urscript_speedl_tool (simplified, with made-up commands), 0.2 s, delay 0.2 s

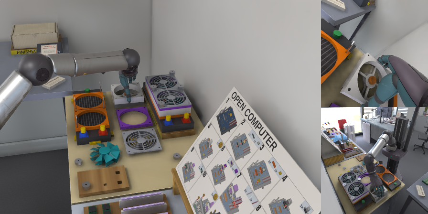R -122 804 1358, 8 100 4, -24 -2 97, 96, tips 16 -19 119, 21 113 119, 4 113 121, -13 112 119, -28 107 101. Base. Camera 848, 1 54 84, 100 -2 0

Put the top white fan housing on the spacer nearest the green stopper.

speedl(in_tool([-0.012, 0.003, -0.126, 0.00, 0.00, 0.00]), a=5)
rq_move(0)
set_thumb([-0.010, -0.007, 0.001])
set_index([0.000, 0.000, 0.000])
set_middle([0.000, 0.000, 0.000])
set_ring([0.000, 0.000, 0.000])
set_little([0.000, 0.000, 0.000])
set_base([0.000, 0.000, 0.00])
